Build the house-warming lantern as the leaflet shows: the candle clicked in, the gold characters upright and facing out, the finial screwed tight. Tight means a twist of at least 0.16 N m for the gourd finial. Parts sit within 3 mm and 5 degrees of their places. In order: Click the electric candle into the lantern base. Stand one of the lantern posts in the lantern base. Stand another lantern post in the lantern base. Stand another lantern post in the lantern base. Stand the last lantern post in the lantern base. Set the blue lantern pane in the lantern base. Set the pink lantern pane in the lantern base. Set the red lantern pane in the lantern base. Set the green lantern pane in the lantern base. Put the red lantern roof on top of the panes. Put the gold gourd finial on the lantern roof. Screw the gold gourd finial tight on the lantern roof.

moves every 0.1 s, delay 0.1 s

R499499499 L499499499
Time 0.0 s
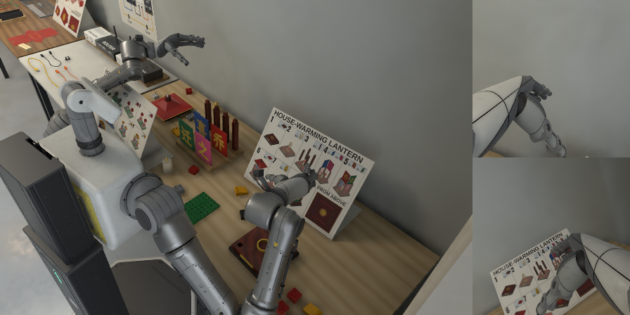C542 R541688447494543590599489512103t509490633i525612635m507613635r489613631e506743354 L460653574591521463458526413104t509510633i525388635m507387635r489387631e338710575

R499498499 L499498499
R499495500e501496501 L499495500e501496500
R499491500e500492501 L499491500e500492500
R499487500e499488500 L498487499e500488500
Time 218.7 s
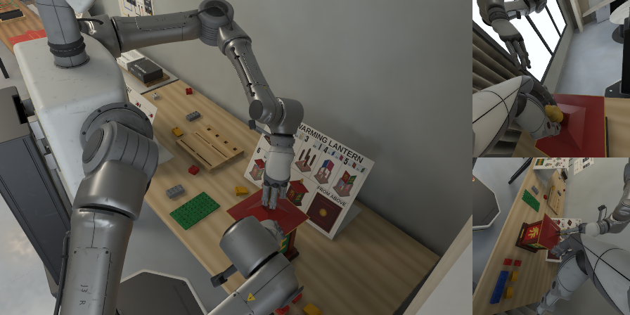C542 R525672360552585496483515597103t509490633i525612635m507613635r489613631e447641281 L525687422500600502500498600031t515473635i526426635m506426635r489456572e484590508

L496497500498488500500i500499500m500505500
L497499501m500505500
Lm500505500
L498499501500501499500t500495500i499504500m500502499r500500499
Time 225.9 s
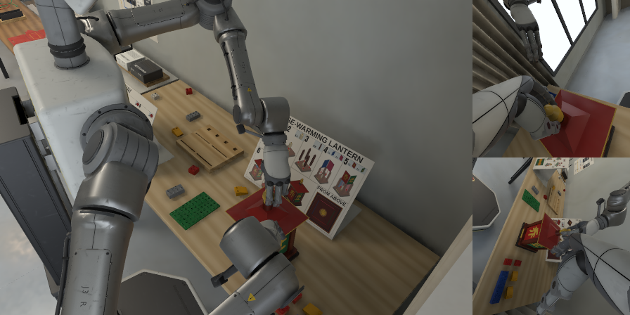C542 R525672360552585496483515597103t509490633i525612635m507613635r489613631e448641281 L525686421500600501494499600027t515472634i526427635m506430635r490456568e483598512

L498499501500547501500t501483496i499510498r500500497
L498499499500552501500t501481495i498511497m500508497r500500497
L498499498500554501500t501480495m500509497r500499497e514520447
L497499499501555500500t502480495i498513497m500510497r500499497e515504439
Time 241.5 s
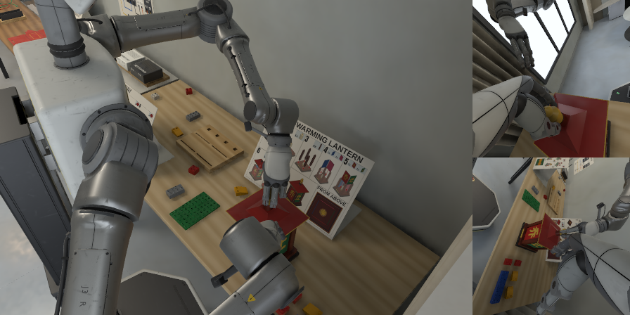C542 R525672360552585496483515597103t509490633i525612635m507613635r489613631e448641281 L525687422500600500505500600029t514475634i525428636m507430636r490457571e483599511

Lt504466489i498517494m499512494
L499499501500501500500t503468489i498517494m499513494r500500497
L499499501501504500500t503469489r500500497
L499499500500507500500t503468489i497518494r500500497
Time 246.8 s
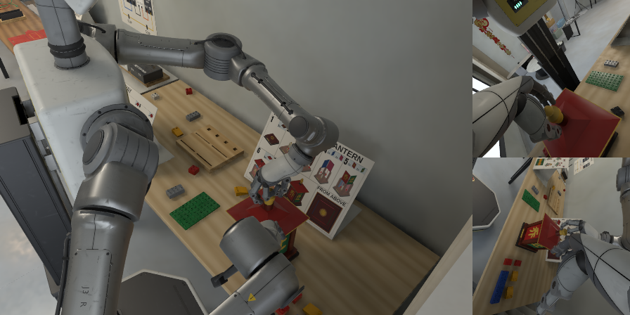C542 R525672360552585496483515597103t509490633i525612635m507613635r489613631e448641281 L525684422500600500595500531050t513482634i525416635m507416635r489457571e490612484

L497465502e501475504
L487464508t500501500e500469516
L473467517e496472532
L462475525e491478544
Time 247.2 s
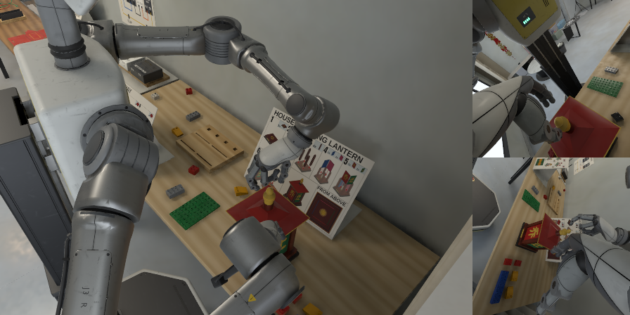C542 R525672360552585496483515597103t509490633i525612635m507613635r489613631e448641281 L522671424501600500595499531055t513485634i526414635m507414635r489457571e490603488

L456483529
L457490528
L462494524
L469497519e489494526
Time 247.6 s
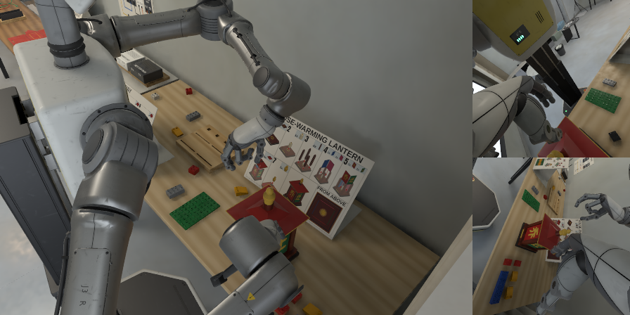C542 R525672360552585496483515597103t509490633i525612635m507613635r489613631e448641281 L503665436501600500595499531055t513485634i526414635m507414635r489457571e483595511

L474498515
L483499510
L492500505
hold
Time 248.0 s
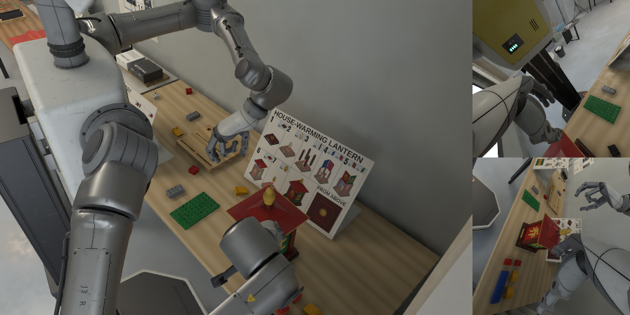C542 R525672360552585496483515597103t509490633i525612635m507613635r489613631e448641281 L496664440500600500595500531055t513485634i526414635m507414635r489457571e480594517

hold
hold
L498499500
hold
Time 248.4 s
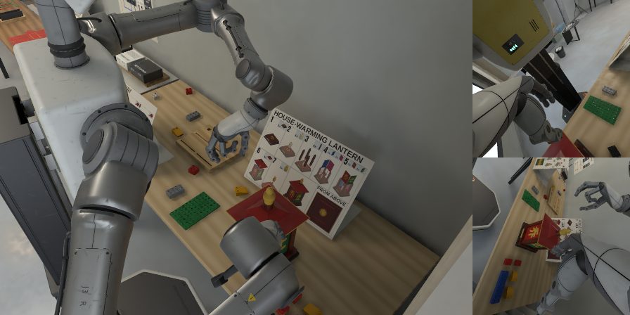C542 R525672360552585496483515597103t509490633i525612635m507613635r489613631e448641281 L497665440500600500595500531055t513485634i526414635m507414635r489457571e481594517

hold
hold
hold
hold
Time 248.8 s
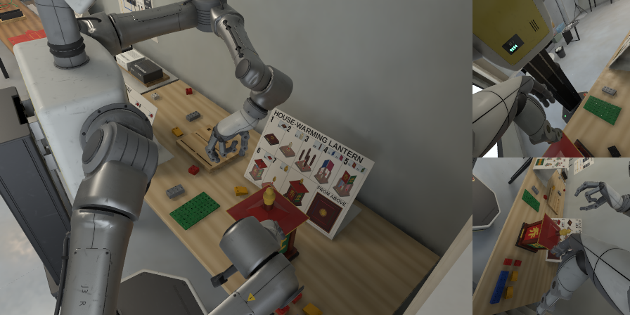C542 R525672360552585496483515597103t509490633i525612635m507613635r489613631e448641281 L496665440500600500595500531055t513485634i526414635m507414635r489457571e481594517

hold
hold
hold
hold
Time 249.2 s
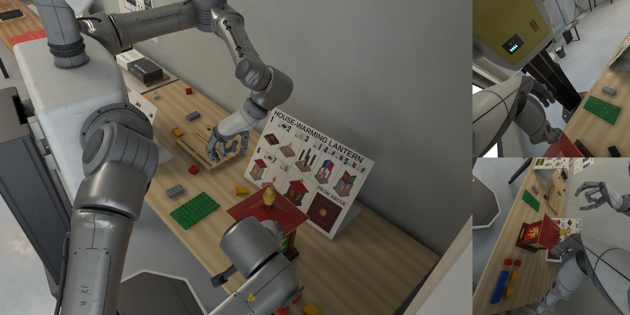C542 R525672360552585496483515597103t509490633i525612635m507613635r489613631e448641281 L496665440500600500595500531055t513485634i526414635m507414635r489457571e481594517

done
